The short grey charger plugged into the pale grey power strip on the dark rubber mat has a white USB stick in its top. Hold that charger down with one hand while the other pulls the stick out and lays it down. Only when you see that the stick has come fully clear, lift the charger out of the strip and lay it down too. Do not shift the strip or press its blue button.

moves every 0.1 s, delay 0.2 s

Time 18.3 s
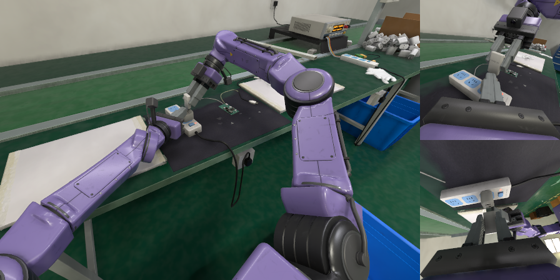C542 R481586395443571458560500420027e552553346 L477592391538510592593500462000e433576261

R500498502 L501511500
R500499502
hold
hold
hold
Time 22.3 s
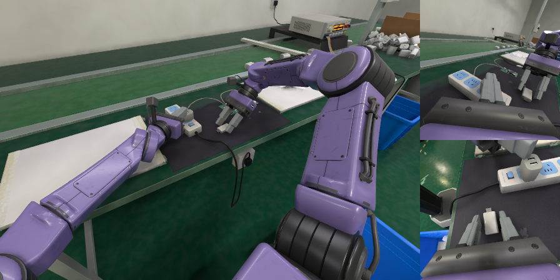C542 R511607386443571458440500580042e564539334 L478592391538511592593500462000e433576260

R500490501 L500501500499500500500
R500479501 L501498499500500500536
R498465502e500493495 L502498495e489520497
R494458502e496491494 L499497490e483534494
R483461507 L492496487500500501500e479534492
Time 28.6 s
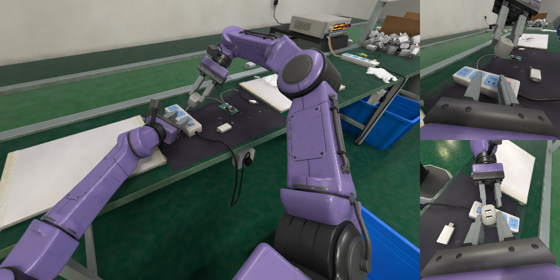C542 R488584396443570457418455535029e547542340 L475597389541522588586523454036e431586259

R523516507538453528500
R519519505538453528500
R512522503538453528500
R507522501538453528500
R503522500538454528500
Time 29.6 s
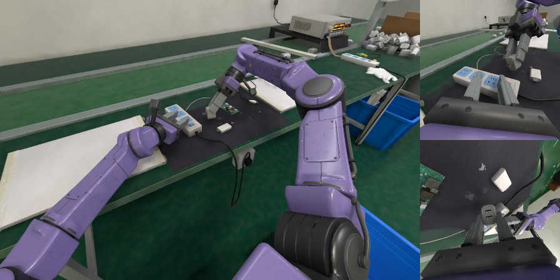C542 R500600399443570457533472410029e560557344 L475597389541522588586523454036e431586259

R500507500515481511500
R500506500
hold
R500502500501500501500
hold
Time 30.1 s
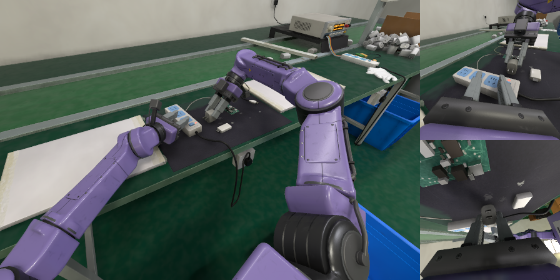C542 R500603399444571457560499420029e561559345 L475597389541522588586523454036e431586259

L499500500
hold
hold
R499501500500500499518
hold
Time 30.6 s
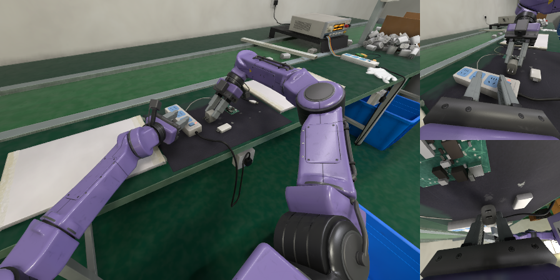C542 R500603399443570458560500420029e562559345 L475597389541522588586523454036e431586259

hold
hold
R504493501 L499495497
R509482506 L498486493
R514468508500500500540 L494478485e473473492
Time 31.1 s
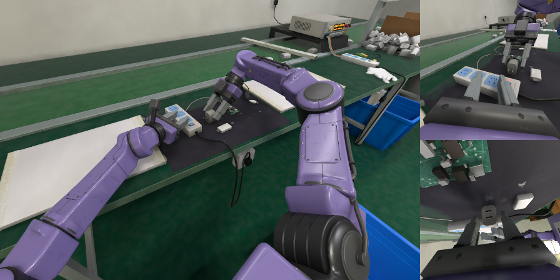C542 R500603399444571458560500420047e561559344 L475597389541522588586523454036e431586259

R515458507500500501540 L489474476
R514455503500499500539 L486477468500500500540
R512457500 L486481465500500500540e460464476
R508467498 L487485466500500500540e464481477
R504481498500500500500 L489487469500501500526e468495478
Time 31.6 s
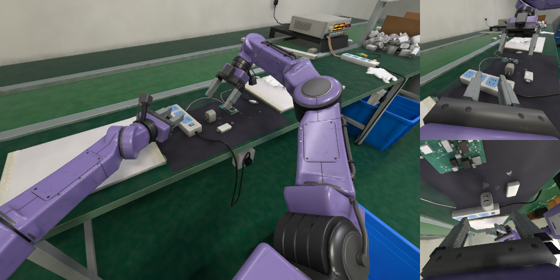C542 R506587402444571457560500420093e558556344 L471588380541521589586524455068e417571253

L491490477e477500484
L495494486e486500489
Le495501497
hold
hold
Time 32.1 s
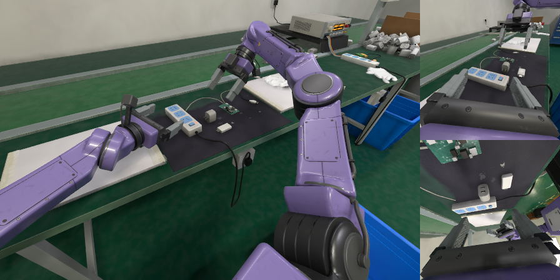C542 R507582401444571457560500420093e558554344 L467584371542521588585524454094e408570247

hold
hold
hold
hold
R500500500
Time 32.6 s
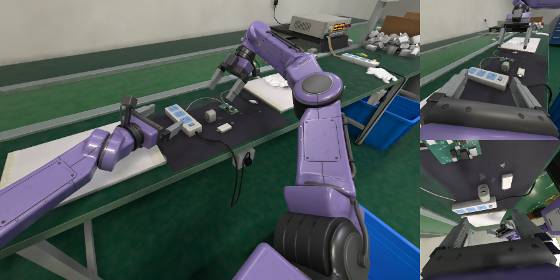C542 R507582401444571457560500420093e558554344 L467584371542521588585524454094e408571246

hold
hold
hold
hold
hold
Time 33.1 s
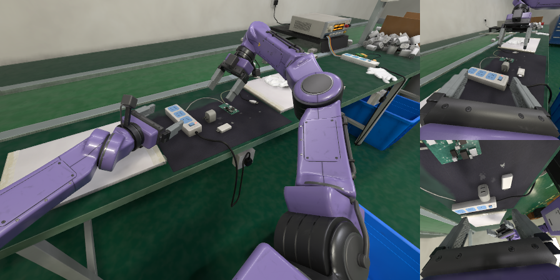C542 R507582401444571457560500420093e558554344 L467584371542521588585524454094e408571246

done
